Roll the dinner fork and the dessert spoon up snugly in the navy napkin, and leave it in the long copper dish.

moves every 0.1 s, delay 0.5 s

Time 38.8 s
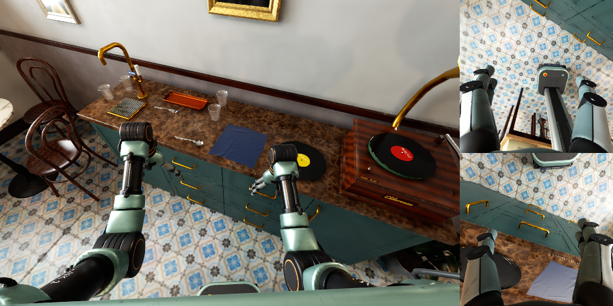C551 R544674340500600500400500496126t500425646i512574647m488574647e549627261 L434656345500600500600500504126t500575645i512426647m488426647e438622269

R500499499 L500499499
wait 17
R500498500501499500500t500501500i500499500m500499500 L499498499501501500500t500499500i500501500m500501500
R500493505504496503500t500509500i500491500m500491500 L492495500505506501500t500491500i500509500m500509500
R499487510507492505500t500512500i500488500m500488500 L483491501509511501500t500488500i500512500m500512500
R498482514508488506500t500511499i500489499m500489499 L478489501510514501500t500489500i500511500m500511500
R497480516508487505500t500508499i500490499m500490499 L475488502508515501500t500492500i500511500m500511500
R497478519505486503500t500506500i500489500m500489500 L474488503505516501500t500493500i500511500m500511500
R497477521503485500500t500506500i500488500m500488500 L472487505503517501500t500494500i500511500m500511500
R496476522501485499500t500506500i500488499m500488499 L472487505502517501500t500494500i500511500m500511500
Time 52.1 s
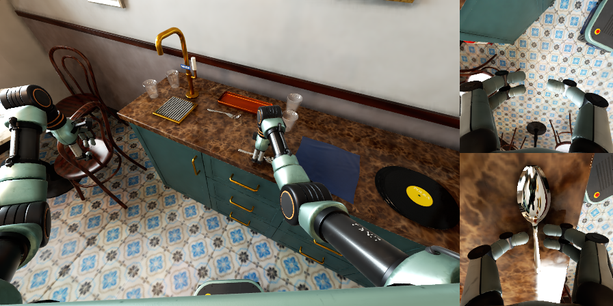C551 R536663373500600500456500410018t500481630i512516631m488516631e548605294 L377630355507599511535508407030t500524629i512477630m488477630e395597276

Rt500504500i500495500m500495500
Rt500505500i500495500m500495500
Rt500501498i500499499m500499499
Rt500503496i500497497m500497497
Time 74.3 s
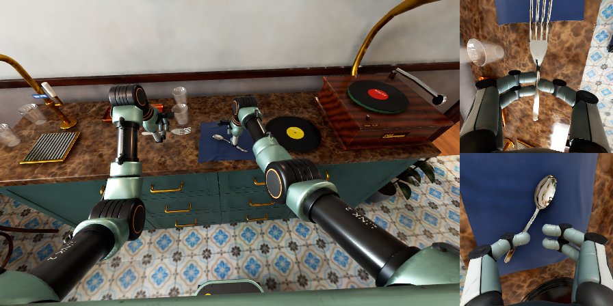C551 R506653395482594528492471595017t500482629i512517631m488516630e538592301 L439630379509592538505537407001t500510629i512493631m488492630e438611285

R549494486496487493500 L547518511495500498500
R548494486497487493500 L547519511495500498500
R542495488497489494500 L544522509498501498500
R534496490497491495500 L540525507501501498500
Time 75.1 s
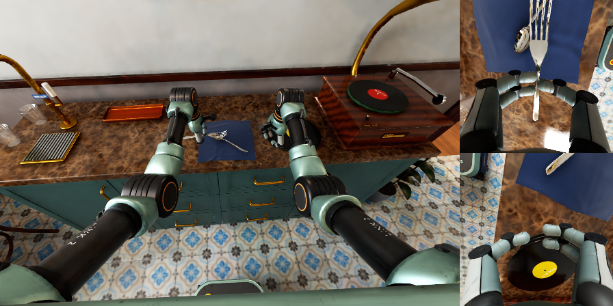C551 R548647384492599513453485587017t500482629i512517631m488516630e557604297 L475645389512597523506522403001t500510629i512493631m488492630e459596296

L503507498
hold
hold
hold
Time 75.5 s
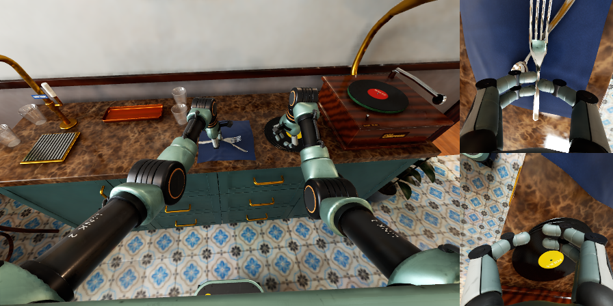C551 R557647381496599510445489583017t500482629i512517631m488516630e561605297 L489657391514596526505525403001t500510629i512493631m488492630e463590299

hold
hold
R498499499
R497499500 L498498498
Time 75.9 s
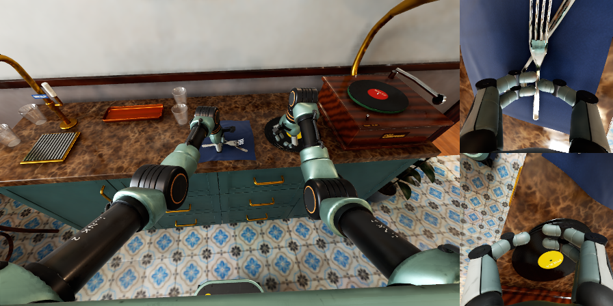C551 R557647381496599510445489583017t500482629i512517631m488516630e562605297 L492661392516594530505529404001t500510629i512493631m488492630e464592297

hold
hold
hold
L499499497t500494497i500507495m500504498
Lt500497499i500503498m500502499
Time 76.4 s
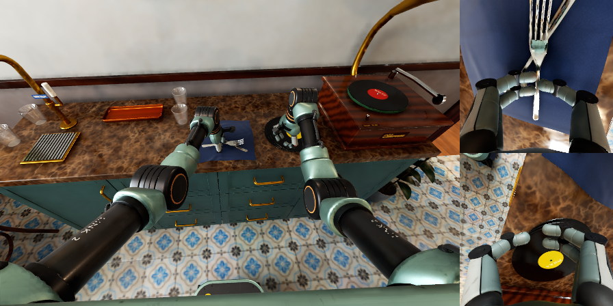C551 R557647381496599510445489583017t500482629i512517631m488516630e562605297 L492661392516594530505529404001t500510629i512493631m488492630e464592297

Lt500501500i500499500m500499500
Lt500502500i500498500m500498500
Lt500504500i500497500m500497500
L499498498t500505500i500493500m500494500
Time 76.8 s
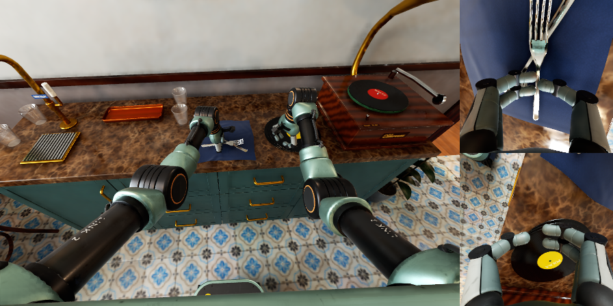C551 R557647382496599510445489583017t500482629i512517631m488516630e561604297 L492661392516594530505529404001t500510629i512493631m488492630e464592297

Lt500505500i500492500m500493500
Lt500504500
hold
hold
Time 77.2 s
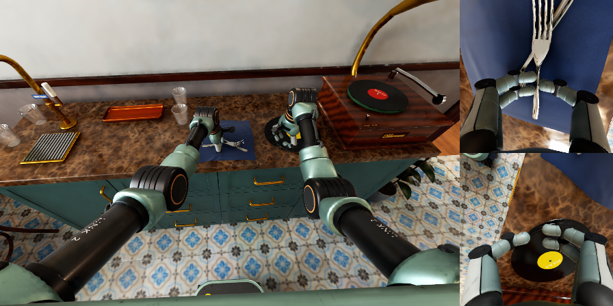C551 R557647382496599510445489583017t500482629i512517631m488516630e561604297 L491661392516594530505529404003t500512629i512492631m488491630e464592297

hold
hold
hold
hold
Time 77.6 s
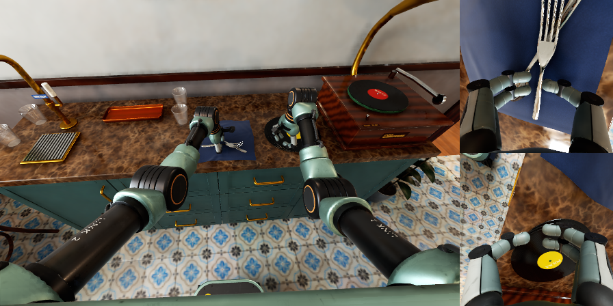C551 R557647382496599510445489583017t500482629i512517631m488516630e561604297 L491661392516594530505529404016t500517629i512484631m488484630e464592297

L500498497
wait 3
L497490498498500500500
L494482498496500500500
L485475498494499501500
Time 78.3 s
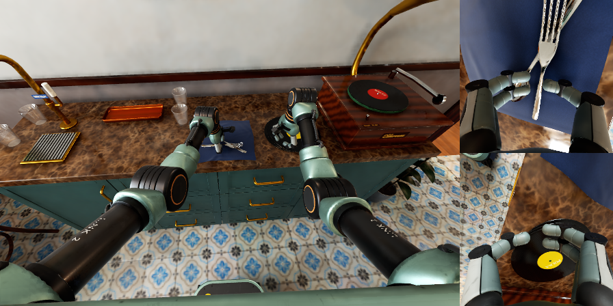C551 R557647382496599510445489583017t500482629i512517631m488516630e561604297 L492661391516594530505529404017t500518629i512483631m488484630e464592297

L477472498492499502500
L473474498493499502500
L474479497494500503500
L483489496
L494494497
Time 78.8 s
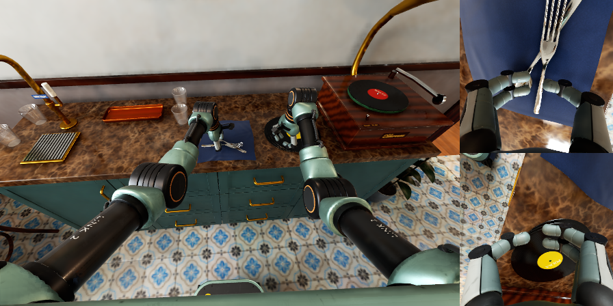C551 R557647382496599510445489583017t500482629i512517631m488516630e561604297 L489655391515596525505524403017t500518629i512483631m488484630e463590299

hold
hold
L510508495504503500500t500501500i500499500m500499500
L520517492508506500500
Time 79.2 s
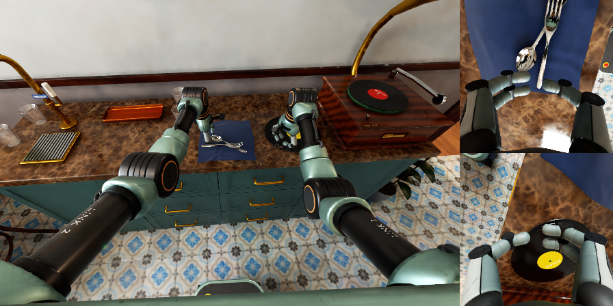C551 R557647382496599510445489583017t500482629i512517631m488516630e562604297 L479647391512598517505516401017t500518629i512483631m488484630e459585302

L525523490510507500500
L523520494510507500500
L517520497507505500500
L508517500
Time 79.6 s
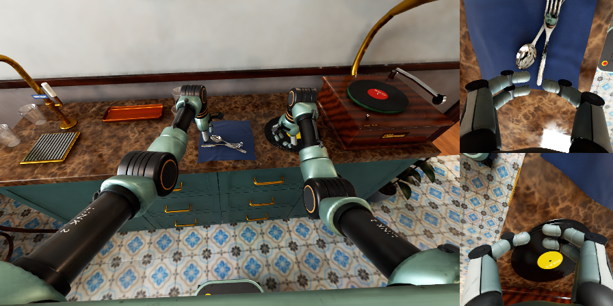C551 R557647382496599510445489583017t500482629i512517631m488516630e561604297 L481648391512598518503518402018t500518629i512483631m488483630e460587301

L503513502
L501508502
L500504500
hold
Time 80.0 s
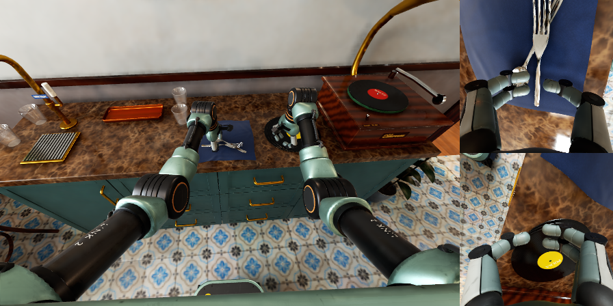C551 R557647382496599510445489583017t500482629i512517631m488516630e561604297 L489656389514595528495529405019t500518629i512482631m488483631e465596295

hold
hold
hold
hold
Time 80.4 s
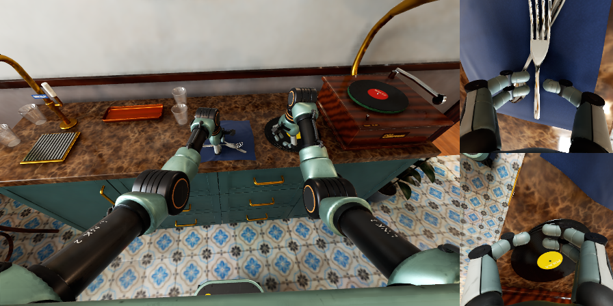C551 R557647382496599510445489583017t500482629i512517631m488516630e561604297 L491662390514595530494531405019t500518629i512483631m488483630e465594296

Lt500495500i500505500m500505500
hold
Lt500495500i500505500m500505500
Lt500497500i500505500m500505500
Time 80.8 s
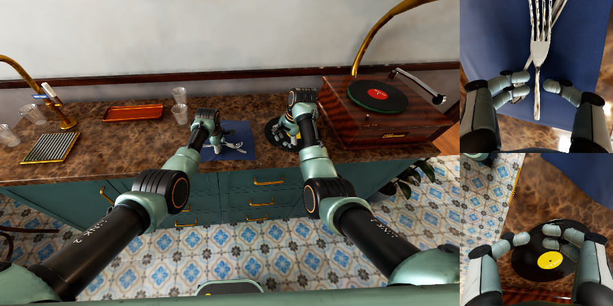C551 R557647382496599510445489583017t500482629i512517631m488516630e561604297 L491662390514594530494531405019t500518629i512483631m488483630e465594296

Lt500497500i500505500m500505500
Lt500497500i500505500m500505500
Lt500496500i500505500m500505500
Lt500500499i500501499m500501499
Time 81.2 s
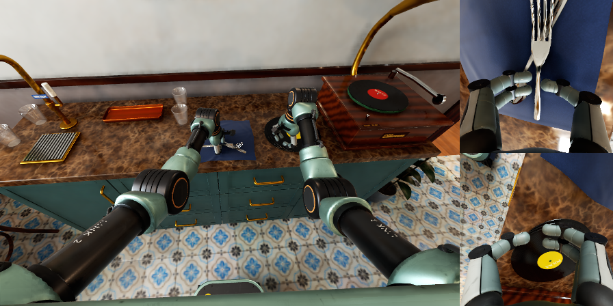C551 R557647382496599510445489583017t500482629i512517631m488516630e561604297 L491662390514595530494531405010t500514629i512487631m488487630e465594296

Lt500498498i500502498m500502498
hold
Lt500496498i500503499m500503499
L499499498
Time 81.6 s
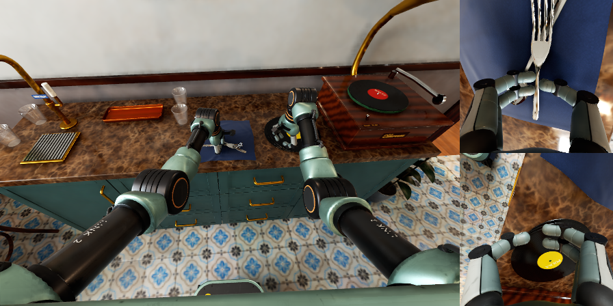C551 R557647382496599510445489583017t500482629i512517631m488516630e561604297 L491662390514594530494531405003t500511630i512492631m488492631e465594296

hold
hold
hold
L499500498
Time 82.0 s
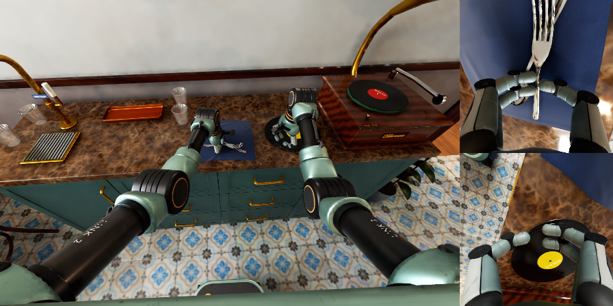C551 R557647382496599510445489583017t500482629i512517631m488516630e561604297 L491662390514595530494531405002t500511629i512492630m488492630e465594296

hold
hold
hold
hold
R490499500501506502500t500499500i500502500m500502500 L498495498501500499500
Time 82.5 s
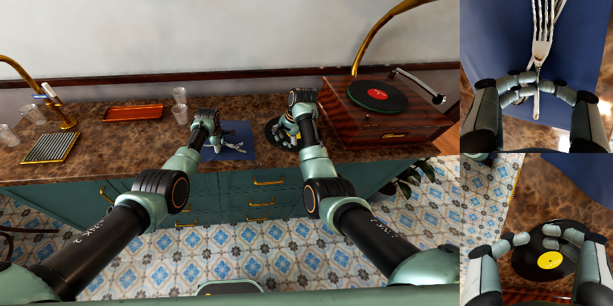C551 R557647382496599510445489583017t500482629i512517631m488516630e561604297 L491662391514594530494531405002t500511629i512492631m488492630e465594296

R480499502502513505500 L496490498501500498500
R476499503502516506500i500501500 L492485497501500497500
R476499503502516506500 L486480497501499497500t500497499i500504498m500504498
R476499502502515505500 L473481495499498498500
R477499502503515505500 L459484494498497499500
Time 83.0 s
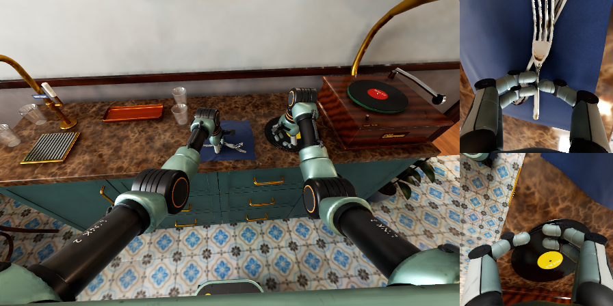C551 R557647382496599510445489583017t500482629i512517631m488516630e561604297 L491662391514594530494531405002t500511629i512492631m488492630e465594296

R476500503503515506500 L450487494497496501500t500496499i500505497m500505497
R476500503502515506500 L446489493497496502500
R474500503502515506500 L446489493497496502500t500495498i500506496m500507496
R474501503502516506500 L446490492497496502500
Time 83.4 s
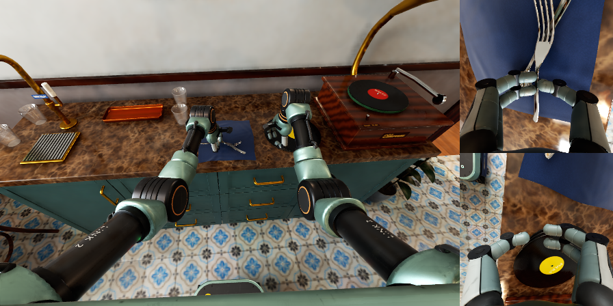C551 R547647384490598515467483593020t500481629i512518631m488518630e556605296 L487656390517593531496532405000t500510628i512493631m488492631e462600292

R472502503501516506500 L454491494497497502500t500494497i500507495m500508495
R470503503500515507500 L464492495497497502500
R467505503500515508500 L479494497
R467506503500514507500 Lt500497499
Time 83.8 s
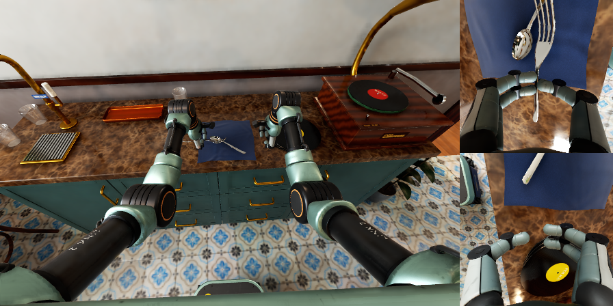C551 R538647385487597520487478597020t500481629i512518631m488518630e553606295 L469651388515595529501529404000t500510629i512492631m488492631e455603291

R467506504499514507500 Lt500499501i500505496m500506496
R467505504499514508500 Lt500501502i500504497m500505497
R468505502499514508500 L501499498
R473504501499512506500
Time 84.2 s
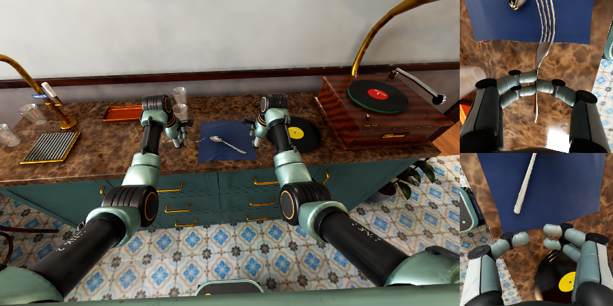C551 R526648387483595525512477597020t500481629i512518631m488518630e547605294 L450648385511596525505525403000t500508627i512492631m488492631e445605292

R484501501500507503500 Lt500498499i500505496m500505496
R495500499500502501500
Lt500496498m500505496
hold
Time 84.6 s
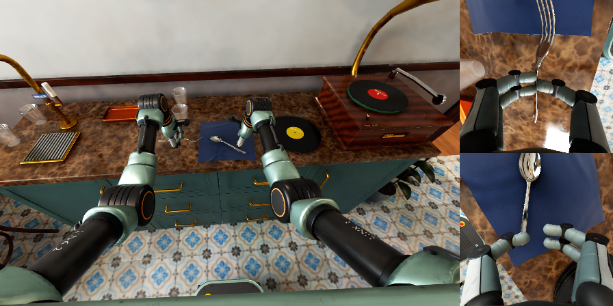C551 R511651389478594527534481592020t500481629i512518631m488518630e540602295 L448648385511596525505524403000t500509628i512492631m488492631e443604292

Lt500495499i500506496m500506496
hold
R501499499 L501499499t500495498i500507495m500507495
R502499499 L501499500
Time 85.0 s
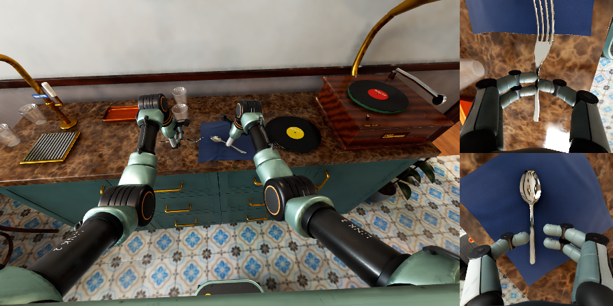C551 R504653390476593529545484588020t500481629i512518631m488518630e537600295 L448648385511596525505524403001t500511629i512493631m488493631e444605292

hold
hold
hold
R495507497500501499500
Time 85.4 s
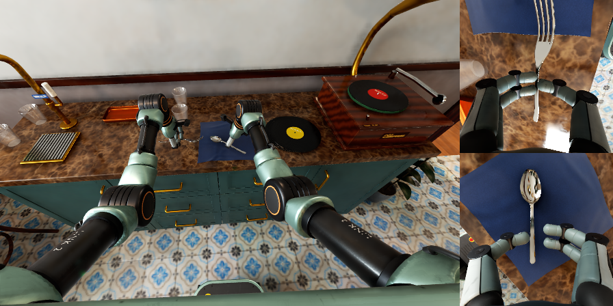C551 R504653390476593529545485588020t500481629i512518631m488518630e537600295 L448648385511596525505524403000t500510629i512493631m488493631e444605292

R490516497499501497500
R490518499 Lt500495499i500508494m500508494
R494514501500501498500
R497511501
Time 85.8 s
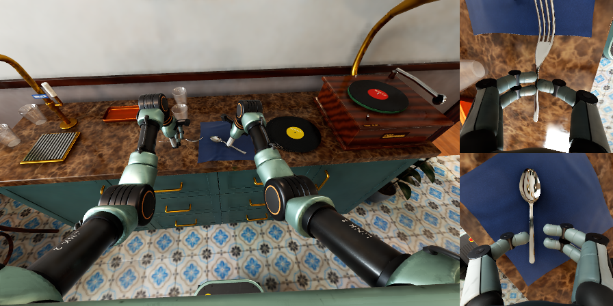C551 R504653390476593529545485588020t500481629i512518631m488518630e537600295 L448648385511596525505524403000t500510628i512493631m488493631e444604292

R499507501
R501503500500500500500
hold
hold
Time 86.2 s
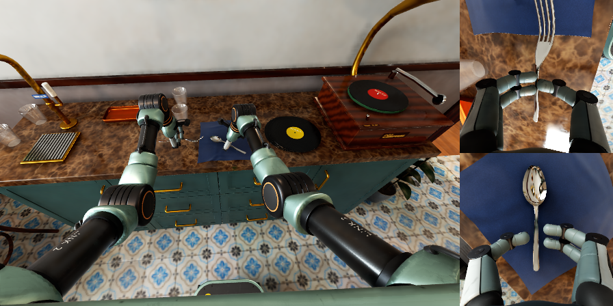C551 R501658390479594528545484588020t500481629i512518631m488518630e536597297 L448648385511596525505524403000t500510628i512493631m488493631e444604292

hold
hold
hold
R501498497
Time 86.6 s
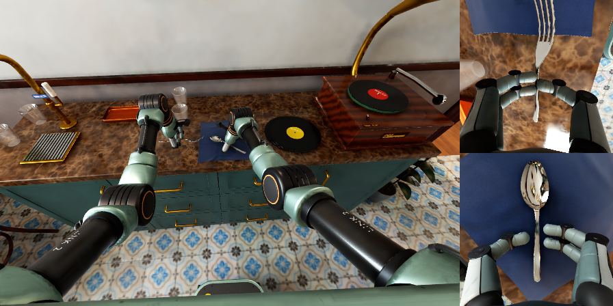C551 R500663391480594528546484587020t500481629i512518631m488518630e536594299 L448648385511596525505524403000t500510629i512493631m488493631e444604292

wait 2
Lt500496500m500509493
hold
Rt500505500i500495500m500495500
R501499498
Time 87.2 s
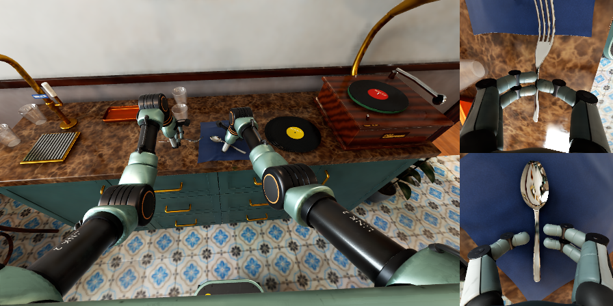C551 R500662391480594528546484587020t500481629i512518631m488518630e536594299 L448648385511596525505524403000t500510629i512493631m488493631e444604292

Rt500505500i500495500m500495500
Rt500503500i500495500m500495500
Rt500503500i500495500m500495500
Rt500503500i500495500m500495500
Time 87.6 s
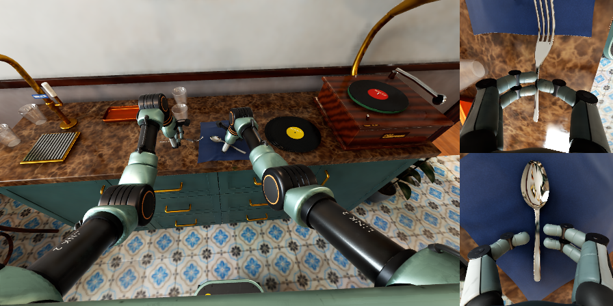C551 R500662391480594528546484587020t500481629i512518631m488518630e536594299 L448648385511596525505524403000t500510629i512493631m488493631e444604292

Rt500504500i500495500m500495500
Rt500501500i500495500m500499500
Rt500500499i500499499m500499499
Rt500502497i500498497m500498498
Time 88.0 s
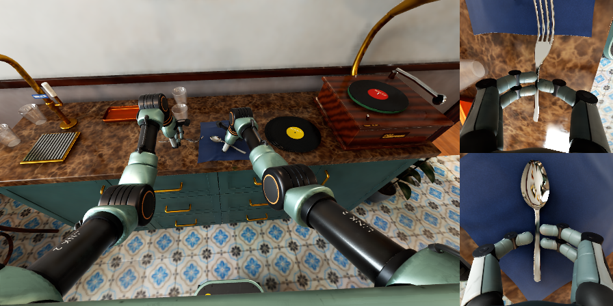C551 R500663391480594528546484587009t500487629i512512631m488513630e536594299 L448648385511596525505524403000t500510629i512493631m488493631e444604292

Rt500505497i500497497m500497498
Rt500504497
Rt500504498i500496498m500496498
hold
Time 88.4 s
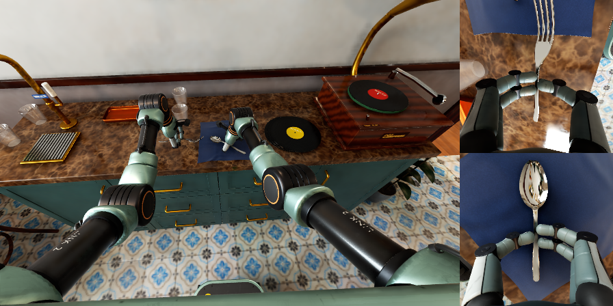C551 R500662391480594528546484587002t500489630i512508632m488509631e536594299 L448648385511596525505524403000t500510629i512493631m488493631e444604292

R501500498
hold
hold
hold
